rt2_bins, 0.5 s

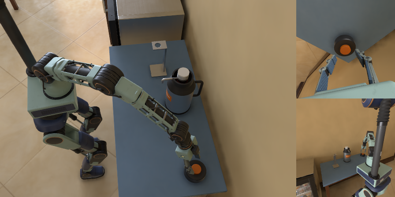R 593 -476 120, 29 -24 -93, 64 77 0, 74. Camera 278 -820 1334, 13 52 -84, 97 -24 0

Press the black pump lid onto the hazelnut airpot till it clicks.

0 136 120 95 128 128 128 119
